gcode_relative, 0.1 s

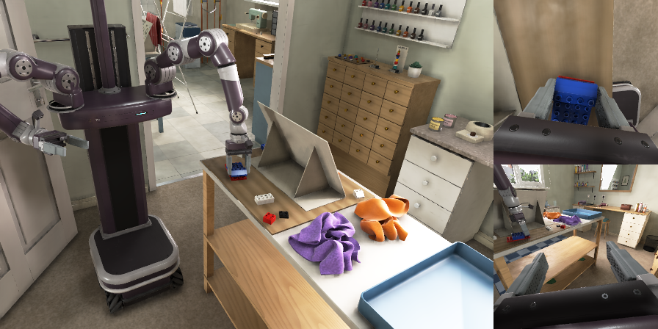R 313 -206 991, 76 65 -7, 65 -73 20, 94. L 469 346 845, 16 -5 -99, -28 -96 0, 63. Base. Camera 1502 -281 1549, -73 47 -49, 52 86 5

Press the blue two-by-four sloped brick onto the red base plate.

T2 G91 G1 X-0.6 Y0.3 Z-1.7 A0.0 B0.0 C0.0 S52.7
